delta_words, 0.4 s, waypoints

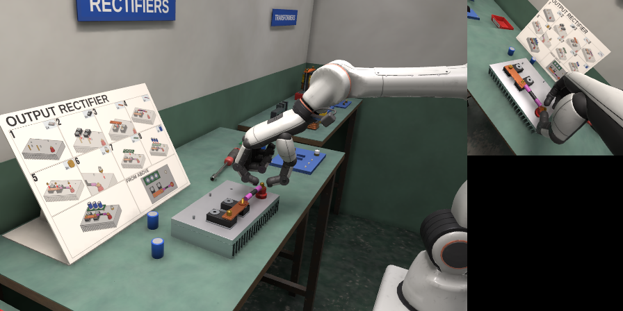R 94 403 857, 0 100 0, -99 0 13, 4, tips 24 48 155, 25 85 156, 9 62 105, -14 57 94, -31 56 85. Base. Camera 476, 2 36 93, 100 -6 0

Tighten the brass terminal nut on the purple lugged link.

R near 2 cw 1 close 4t500507500i500493500m500500499r500501500l501500500 B500500500
